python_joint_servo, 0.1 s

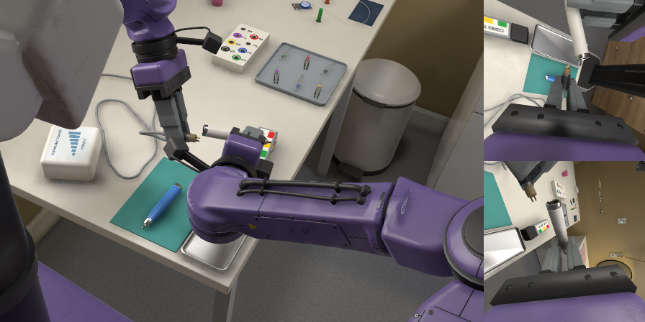R joints 114 12 61 113 2 80 6, 549 70 180, 90 27 -33, 34 3 94, 16. L joints 142 -10 -14 90 68 -90 105, 514 185 160, -18 -43 -88, -94 -18 28, 14. Torso joints 638. Camera -42 -197 801, 63 30 -72, 51 -85 10
right.servo_j([1.991, 0.209, 1.066, 1.980, 0.036, 1.398, 0.111])
right.gripper.move(0.016)
left.servo_j([2.476, -0.179, -0.241, 1.571, 1.195, -1.564, 1.828])
left.gripper.move(0.014)
torso.move(0.638)

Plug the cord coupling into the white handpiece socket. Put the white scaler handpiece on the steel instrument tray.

right.servo_j([2.007, 0.079, 0.969, 2.004, -0.200, 1.736, 0.251])
right.gripper.move(0.000)
left.servo_j([2.450, -0.192, -0.213, 1.465, 1.144, -1.766, 2.160])
left.gripper.move(0.000)
